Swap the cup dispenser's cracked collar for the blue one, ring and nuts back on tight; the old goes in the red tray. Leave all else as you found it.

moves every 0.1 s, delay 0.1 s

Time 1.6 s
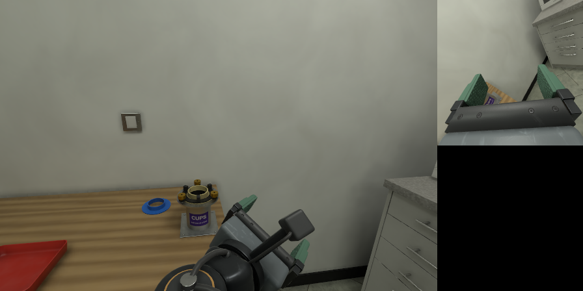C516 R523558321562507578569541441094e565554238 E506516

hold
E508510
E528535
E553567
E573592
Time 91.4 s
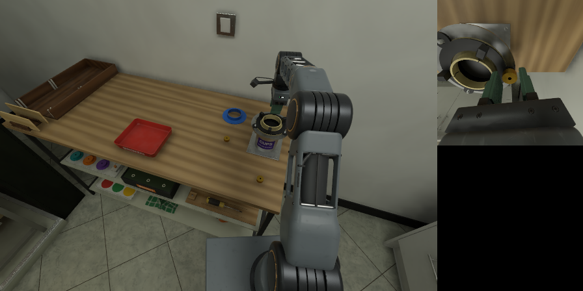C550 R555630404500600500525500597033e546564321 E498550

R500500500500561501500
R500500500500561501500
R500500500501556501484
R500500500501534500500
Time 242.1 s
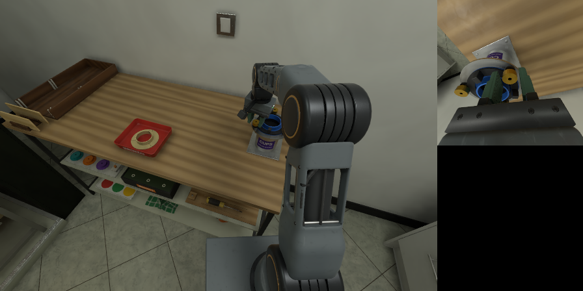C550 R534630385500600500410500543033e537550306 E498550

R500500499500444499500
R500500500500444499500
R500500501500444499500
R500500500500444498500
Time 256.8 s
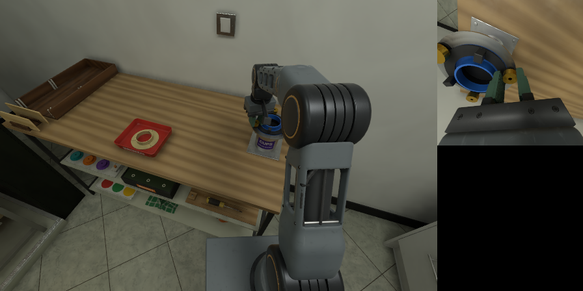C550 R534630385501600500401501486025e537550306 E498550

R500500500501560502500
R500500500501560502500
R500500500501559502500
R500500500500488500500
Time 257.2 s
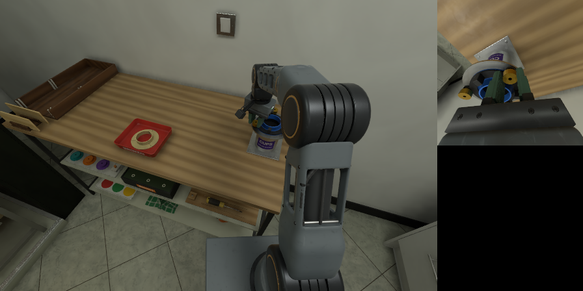C550 R534630385501600500427501568025e537550306 E498550

hold
R500500500500478499500
hold
hold
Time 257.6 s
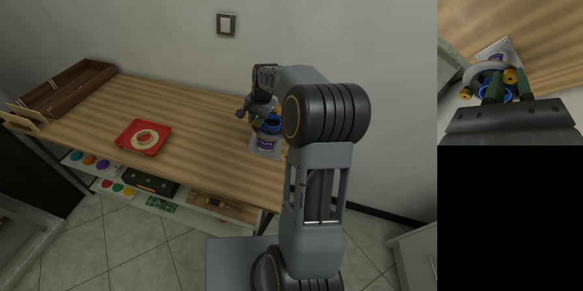C550 R534630385501600500420501560026e537550306 E498550

R500500500500507500500
R500500500500514500500
R500500500500518500500
R500500500500519500500
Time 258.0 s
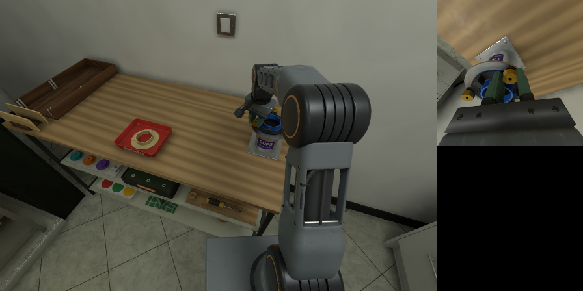C550 R534630385501600500425501567026e537550306 E498550

R500500500500519501500
R500500500500517501500
R500500500500511500500
hold
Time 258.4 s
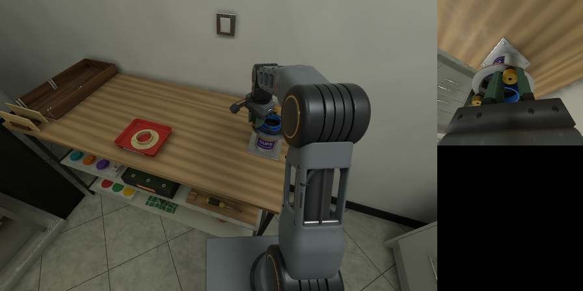C550 R534630385501600499444501583026e537550306 E498550

hold
R500500500500506501500
R500500500500511501500
R500500500500512500500
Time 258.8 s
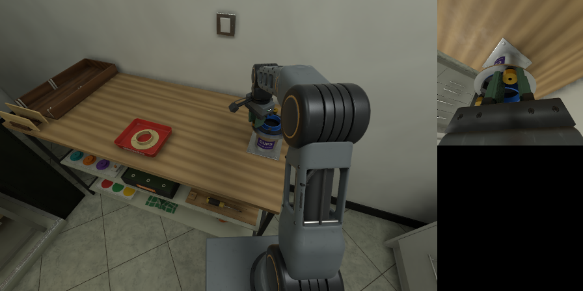C550 R534630385501600499450501586026e537550306 E498550

R500500500500511500500
R500500500500507500500
hold
hold
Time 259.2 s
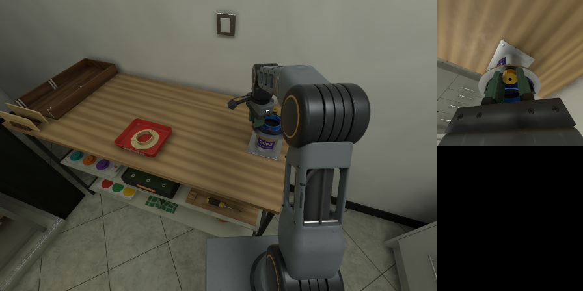C550 R534630385501600499463501593025e537550306 E498550

R500500500500506500500
R500500500500510500500
R500500500500512500500
R500500500500512500500
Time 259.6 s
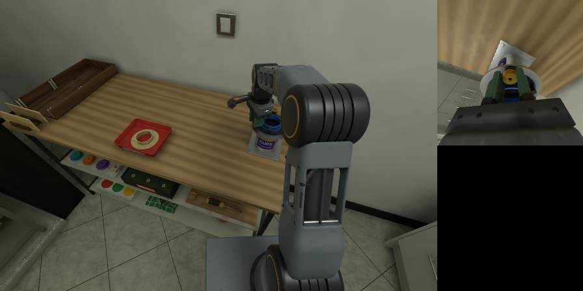C550 R534630385501600499469501595025e537550306 E498550

R500500500500509501500
hold
hold
R501500500501502500518
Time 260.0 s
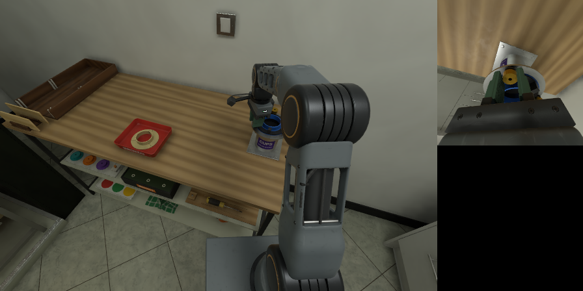C550 R534630385500600499479501598026e537550306 E498550

hold
R500500500500501500500
hold
hold
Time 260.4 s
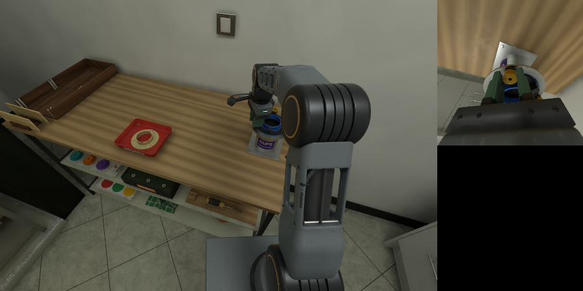C550 R534630385500600499479501598026e537550306 E498550

hold
hold
hold
R500499500
R500492500
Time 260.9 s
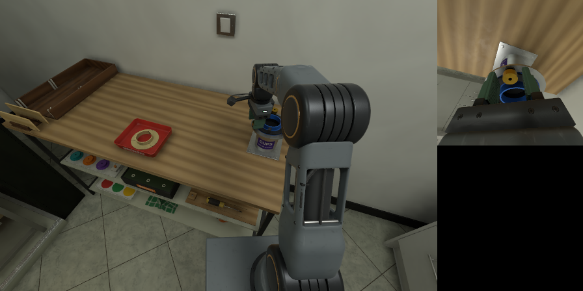C550 R534630385500600499480501598044e537550306 E498550

R500484499501501501500
R500480497500508505500
R499480495499515510526
R498482494499519513500
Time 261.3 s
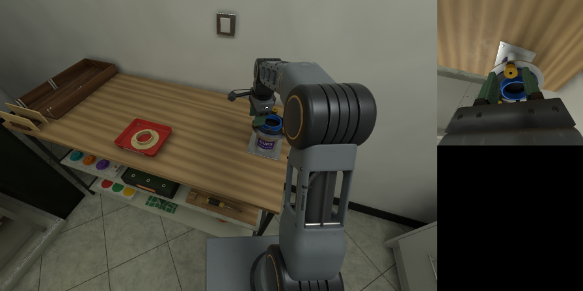C550 R534625385497600499485500599044e538548304 E498550

R498482493500522515500
R498483494502523516500
R498483494503523516500
R498482494504522515500
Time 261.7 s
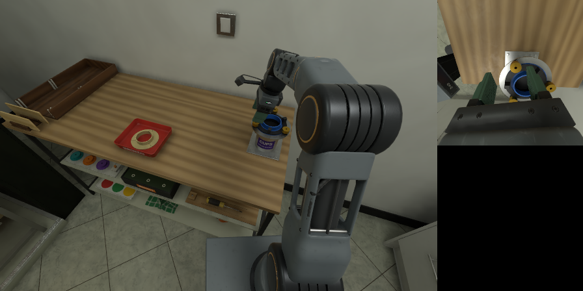C550 R532617382477597504516500599062e541545298 E498550

R498482495506522515500
R499482495507522514500
R499483495507522513500
R500484496507519512500
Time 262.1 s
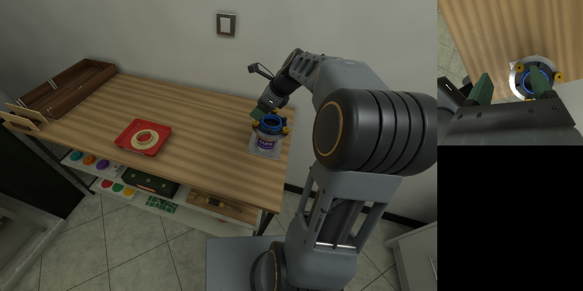C550 R532609380460589522548500588070e542541287 E498550

R500488497507515509500
R500493499504509505500
hold
hold
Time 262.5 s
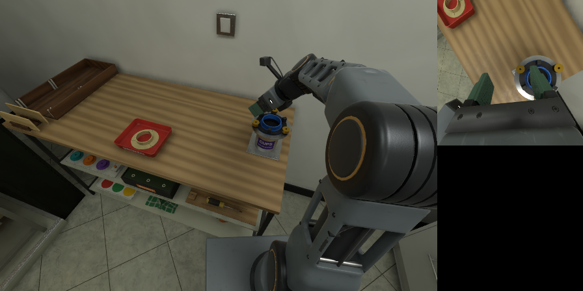C550 R531604379456581539567500574070e542538279 E498550

hold
hold
hold
hold
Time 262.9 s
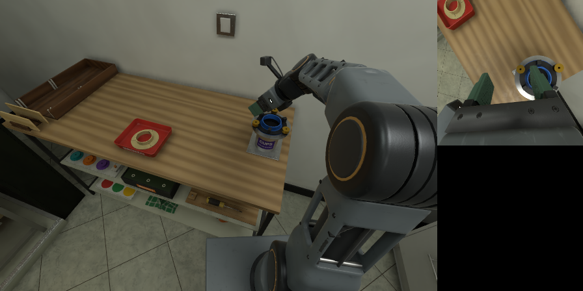C550 R531604379456581539567500574070e542538279 E498550

hold
hold
hold
hold
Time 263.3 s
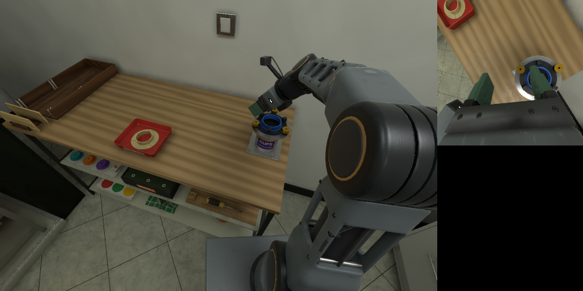C550 R531604379456581539567500574070e542538279 E498550

done
